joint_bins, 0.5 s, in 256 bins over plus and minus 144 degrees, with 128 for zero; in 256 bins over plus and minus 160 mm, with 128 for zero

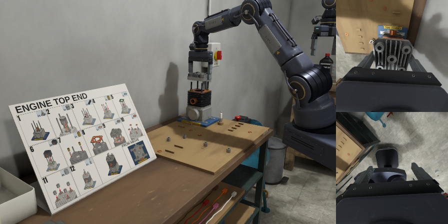R joints -14 5 20 99 -18 88 36, 341 -125 1209, 0 0 -100, 0 -100 0, 110. L joints 5 35 -17 61 -9 78 108, 547 407 1092, 0 0 -100, 81 58 0, 94. Torso joints 576. Base. Camera -724 959 1298, 92 -28 -27, -29 -96 0

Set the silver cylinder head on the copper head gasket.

128 128 128 128 128 128 128 255 128 128 128 128 128 127 129 188 128 128 128 128
